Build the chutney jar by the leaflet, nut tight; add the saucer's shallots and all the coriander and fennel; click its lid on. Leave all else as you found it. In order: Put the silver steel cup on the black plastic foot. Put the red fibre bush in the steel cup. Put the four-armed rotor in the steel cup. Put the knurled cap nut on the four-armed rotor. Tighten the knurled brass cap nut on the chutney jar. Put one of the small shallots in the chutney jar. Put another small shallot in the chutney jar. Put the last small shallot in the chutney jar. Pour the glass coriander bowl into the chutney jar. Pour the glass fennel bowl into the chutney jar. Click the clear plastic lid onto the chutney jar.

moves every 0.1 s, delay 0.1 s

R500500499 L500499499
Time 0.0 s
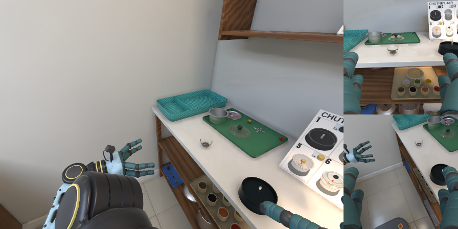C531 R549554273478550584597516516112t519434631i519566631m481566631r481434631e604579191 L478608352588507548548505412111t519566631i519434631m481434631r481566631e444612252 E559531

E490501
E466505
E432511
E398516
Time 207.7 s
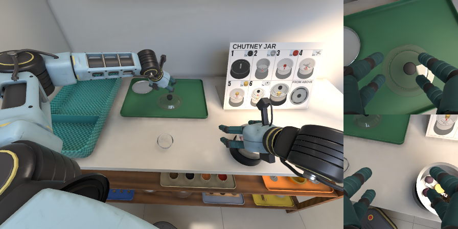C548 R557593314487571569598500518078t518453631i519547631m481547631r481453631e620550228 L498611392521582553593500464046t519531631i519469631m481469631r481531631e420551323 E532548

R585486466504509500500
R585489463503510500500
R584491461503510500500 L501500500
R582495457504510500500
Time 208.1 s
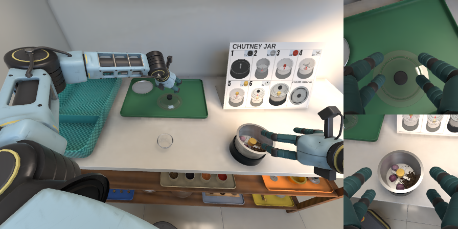C548 R586588303495568573600500507078t518453631i519547631m481547631r481453631e625551195 L503613394521582554593500463046t519531631i519469631m481469631r481531631e426551326 E532548

R580499453504509500500
R575504450504508500500
R569509451503507500500
R556510460
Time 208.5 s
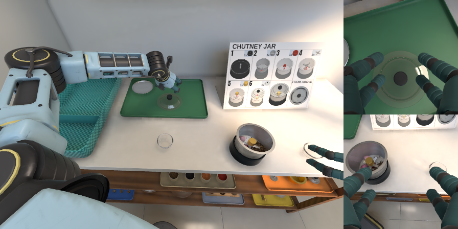C548 R610589289500565576600501499078t518453631i519547631m481547631r481453631e618554171 L503613394521582554593500463046t519531631i519469631m481469631r481531631e426551327 E532548

R542510471501504499500
R525506483
R513504492
hold
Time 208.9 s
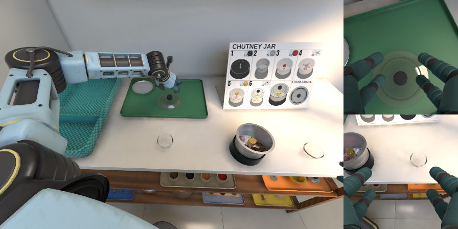C548 R620591282503564577600500496078t518453631i519547631m481547631r481453631e613554163 L503613394521582554593500463046t519531631i519469631m481469631r481531631e426551327 E532548

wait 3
R499499499
hold
R498499500 L498499499
hold
hold
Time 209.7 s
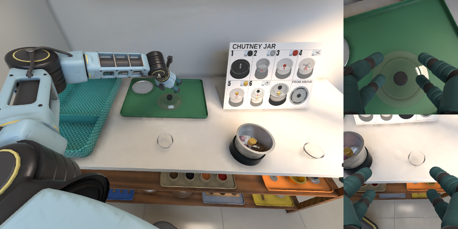C548 R621591282504564577600500495078t518453631i519547631m481547631r481453631e613554163 L503613394521582554593500463046t519531631i519469631m481469631r481531631e426551327 E532548

hold
hold
L500513499t500497499i500504499m500504499r500497499
L500526499t500491498i500514497m500514497r500486497
L500534499t500497499i500505499m500505499r500495499
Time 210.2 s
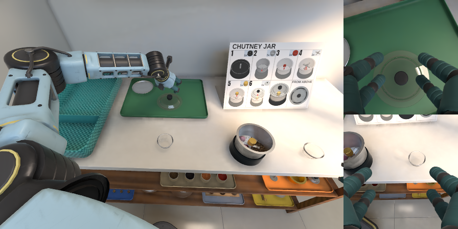C548 R620591282504564577600500495078t518453631i519547631m481547631r481453631e614554164 L503613394521582554593500463045t519531631i519469631m481469631r481531631e426551327 E532548

L500532499500500499500t500490498i500515496m500516496r500485497
L500522498t500502501i500496501m500496501r500504501
Lr500505502
L499505498m500491502r500508502
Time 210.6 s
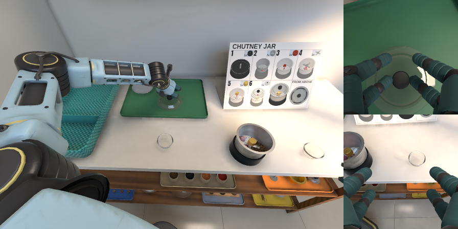C548 R620591282504564577600500495078t518453631i519547631m481547631r481453631e614554163 L503623394522581554593500463025t519522629i519481629m481480629r481520629e428554327 E532548

Lm500495501r500504501
Lm500498501
Lt500496500i500504500m500504500r500495500
Lr500495500
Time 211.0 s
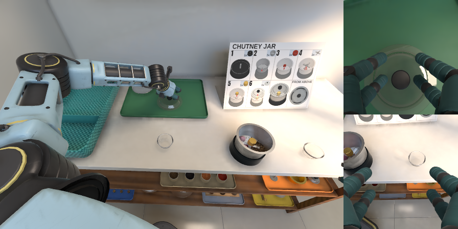C548 R620591282504564577600500495078t518453631i519547631m481547631r481453631e614554163 L503624394522581554593500463037t519527631i519474631m481472631r481527631e428554328 E532548

Lt500496500m500505500
Lt500496500i500504500m500505500r500495500
Lt500496500i500504500m500505500r500496500
Lt500496500m500505500r500496500
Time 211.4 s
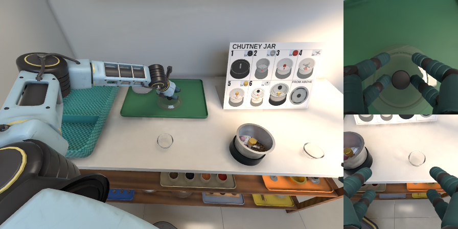C548 R620591282504564577600500495078t518453631i519547631m481547631r481453631e614554164 L503624394522581554593500463025t519521631i519479631m481479631r481521631e428554327 E532548

Lt500499500m500504499r500496499
Lt500494498i500511497m500512496r500488496
Lt500489495i500518492m500521491r500479491
Li500517493
Lt500495498i500509496m500518493r500482493
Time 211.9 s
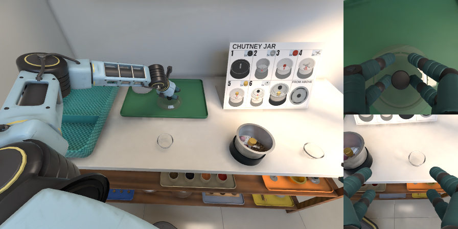C548 R620591282504564577600500495078t518453631i519547631m481547631r481453631e614554163 L503624394522581554593500463010t519515629i519488628m481481631r481519631e428554327 E532548

Lt500501501i500500501m500515495r500485495
Lt500505502i500493503m500510496r500490496
Lt500508504i500486506m500501501r500499501
hold
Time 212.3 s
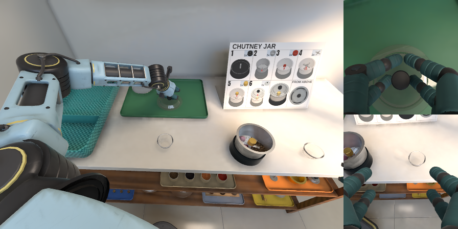C548 R620591282504564577600500495078t518453631i519547631m481547631r481453631e614554163 L503624394522581554593500463007t519514629i519491627m481480631r481520631e428554327 E532548

Lm500502501r500498501
Lt500501501m500503500r500497500
L500498499m500504499r500496499
L504488496500501500500r500496499
L510477491500502500500m500505499r500495499
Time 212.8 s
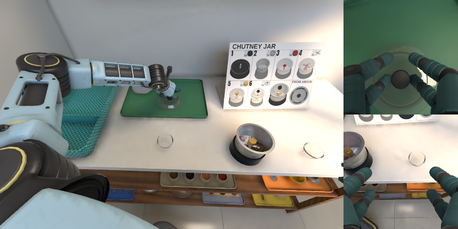C548 R620591282504564577600500495078t518453631i519547631m481547631r481453631e614554164 L503624394522581554593500463019t519518631i519482631m481480632r481520632e428554328 E532548

L524466477500505500500
L539462463500509500500m500506499e508485503
L552462451500512500500m500506498r500494498
L559466445500514500500
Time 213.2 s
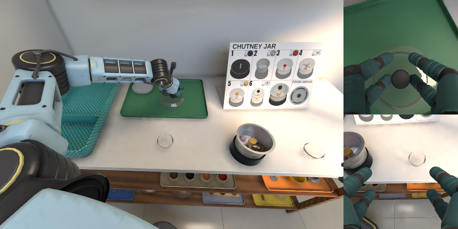C548 R620591282504564577600500495078t518453631i519547631m481547631r481453631e614554163 L509616389524581553591500459019t519518631i519482631m481480632r481520632e428552327 E532548

L563469442500514500500m500506498
L565472440500515500500m500507498r500493498
R499499499 L566474439500515500500e541485510
L565477438500515500500e547485509
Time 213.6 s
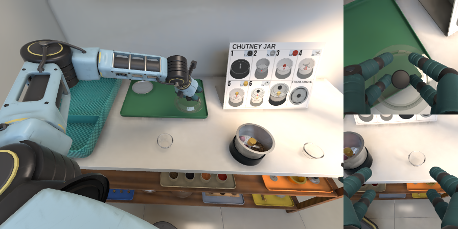C548 R620591282504564577600500495078t518453631i519547631m481547631r481453631e614554164 L527606372531581549584500446019t519518631i519482631m481480632r481520632e436548330 E532548

L565479438500515500500m500508498r500492498e551485507
L566480438500515499500m500508497e555486504
L566483438500515499500r500492497
L566485437499515499500m500509497
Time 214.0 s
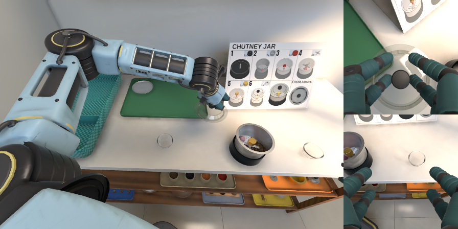C548 R620591282504564577600500495078t518453631i519547631m481547631r481453631e613554164 L548600354538581544575501434019t519518631i519482631m481480632r481520632e451543333 E532548

L566488437499515499500r500491497
L564493439499515499500
L554501448500511499500m500509497
L541507459500507499500r500490497
